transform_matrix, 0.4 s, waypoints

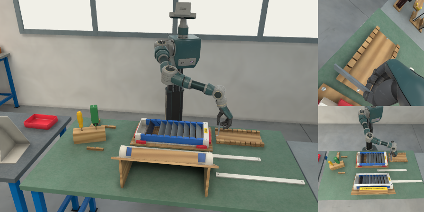R 591 80 90, -12 -31 -94, 36 87 -33, 0, tips 15 31 125, 21 43 118, 5 43 114, -13 68 122, -28 70 109. Base. Camera 1923 -676 926, -87 23 -43, 26 97 0
matrix: -0.925 0.361 -0.119 0.591 0.380 0.870 -0.313 0.080 -0.010 -0.335 -0.942 0.090; gripper: 0.000; thumb: 0.015 0.031 0.125; index: 0.021 0.043 0.118; middle: 0.005 0.043 0.114; ring: -0.013 0.068 0.122; little: -0.028 0.070 0.109
base: 0.000 0.000 0.000

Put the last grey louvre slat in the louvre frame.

matrix: -0.935 0.350 0.051 0.540 0.347 0.936 -0.050 -0.073 -0.065 -0.029 -0.997 0.120; thumb: 0.017 0.049 0.119; index: 0.020 0.038 0.115; middle: 0.005 0.035 0.108
